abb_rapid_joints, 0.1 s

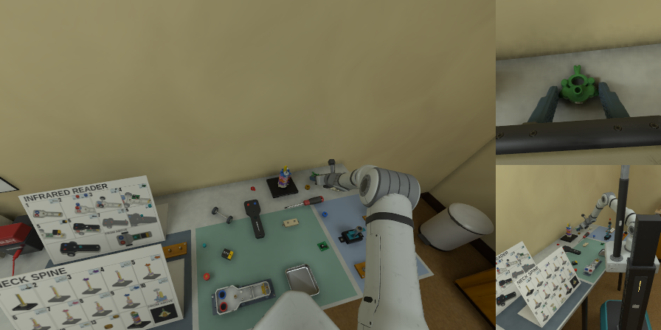R joints -30 69 73 -81 -22 -123, 693 467 16, 35 63 -70, 88 -47 1, 57. Torso joints 559. Base. Head 50 46. Camera -24 212 796, 45 53 -72, 77 -64 0
MoveAbsJ [-30.4,69.2,73.0,-80.6,-21.9,-123.4], vmax, fine, tool0;
g_MoveTo 56.6;
Set_torso [559.2];
Set_base [0.0,0.0,0.0];
Set_head [50.0,46.1];

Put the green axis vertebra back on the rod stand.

MoveAbsJ [-30.4,68.8,73.2,-81.0,-21.8,-122.9], vmax, fine, tool0;
g_MoveTo 53.1;
Set_base [0.3,0.0,0.0];
